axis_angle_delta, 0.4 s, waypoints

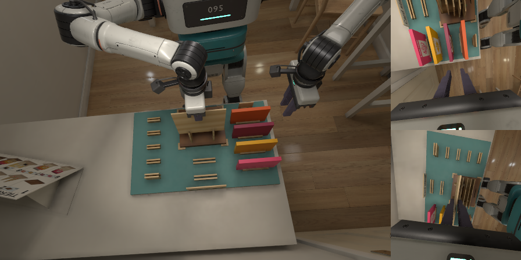R 455 -101 263, 0 0 -100, -100 6 0, 13. L 453 191 213, 1 0 -100, -100 6 -1, 29. Base. Camera 761 -97 888, -38 -3 -93, 12 99 -8

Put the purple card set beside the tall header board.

right position: -0.5 -1.8 6.1; rotation: 1.00 0.06 0.07 0.7; gripper: 2.1
left position: 0.9 -6.8 -1.5; rotation: 0.96 0.11 0.24 0.2
base: -0.1 0.0 0.0
